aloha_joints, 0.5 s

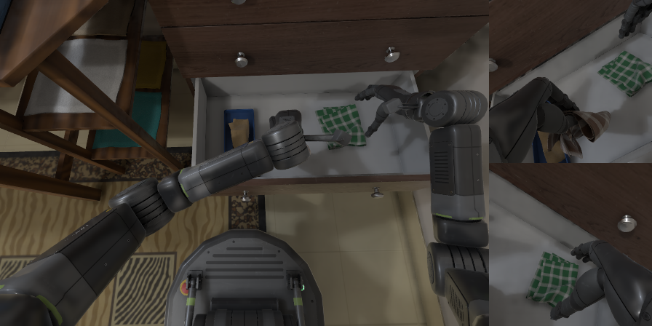R joints 33 32 2 98 40 -71 3, 580 -356 482, -4 17 -98, 100 5 -4, 96, tips 15 -12 123, 21 105 124, 4 107 125, -13 106 121, -29 105 102. L joints 56 -1 -65 95 1 -84 71, 506 -146 491, -5 -21 -98, -100 3 4, 0, tips 16 -37 126, 23 -51 126, 4 -51 127, -13 -47 122, -28 -49 109. Torso joints 45. Base. Head 0 49. Camera 272 -21 1049, 28 2 -96, 0 -100 -2
[0.984, -0.012, -1.138, 1.660, 0.023, -1.463, 1.246, 0.00, 0.016, -0.037, 0.126, 0.023, -0.051, 0.126, 0.004, -0.051, 0.127, -0.013, -0.047, 0.122, -0.028, -0.049, 0.109, 0.579, 0.563, 0.037, 1.718, 0.702, -1.247, 0.051, 1.00, 0.015, -0.012, 0.123, 0.021, 0.105, 0.124, 0.004, 0.107, 0.125, -0.013, 0.106, 0.121, -0.029, 0.105, 0.102, 0.045, 0.000, 0.000, 0.000, 0.000, 0.851]

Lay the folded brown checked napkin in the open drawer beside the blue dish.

[0.994, 0.020, -1.205, 1.672, 0.054, -1.455, 1.318, 0.00, 0.016, -0.056, 0.119, 0.020, -0.040, 0.122, 0.005, -0.044, 0.123, -0.013, -0.046, 0.122, -0.028, -0.049, 0.109, 0.578, 0.562, 0.036, 1.715, 0.701, -1.245, 0.049, 1.00, 0.015, -0.012, 0.123, 0.021, 0.105, 0.124, 0.004, 0.107, 0.125, -0.013, 0.107, 0.121, -0.028, 0.105, 0.102, 0.046, 0.000, 0.000, 0.000, 0.000, 0.849]
